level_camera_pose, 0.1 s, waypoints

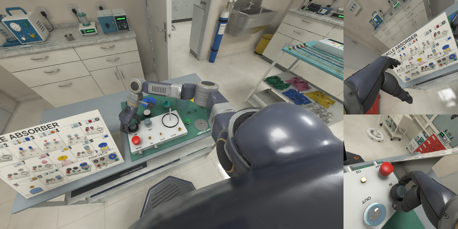R -211 554 319, 0 100 0, -64 0 -77, 58, tips 15 10 125, 23 83 125, 6 83 126, -10 41 62, -22 40 57. L -464 321 -12, 0 100 0, 50 0 -86, 96, tips 15 12 123, 21 -106 124, 4 -106 125, -13 -107 122, -28 -104 102. Base. Head -30 54. Camera 630, 0 81 59, 100 0 0
R447638330500600500436500423058t500500500i500500500m500500500r500500500l500500500 L384580247500600500550500414096t500500500i500500500m500500500r500500500l500500500 B500500500 E500500

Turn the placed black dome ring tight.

R447638330500600500479500402059i501500500r500500502l500500501 B500501500 E501500
